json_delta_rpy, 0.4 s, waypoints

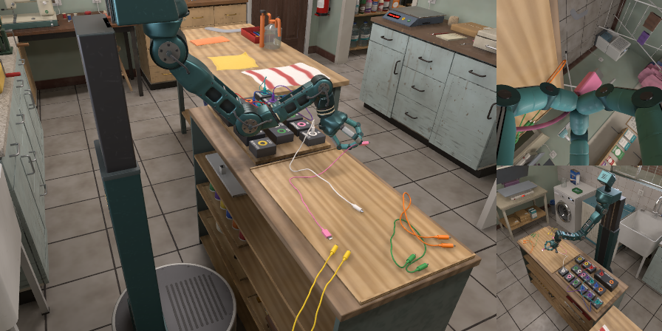R 658 -210 1036, 63 -56 -55, 43 -34 84, 1, tips 0 -10 136, 5 3 134, -9 5 136. Base. Camera -170 -1155 1717, 34 77 -54, 92 -39 1

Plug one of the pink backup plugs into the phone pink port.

{"arm": {"position": {"x": 10.5, "y": 58.0, "z": 20.6}, "rotation": {"roll": -17.7, "pitch": 10.7, "yaw": 18.8}, "grip": 0.00, "thumb": {"thumb_x": 0.0, "thumb_y": 8.4, "thumb_z": -6.8}, "index": {"index_x": -8.9, "index_y": -4.9, "index_z": -7.4}, "middle": {"middle_x": 13.0, "middle_y": -7.0, "middle_z": -10.1}}}
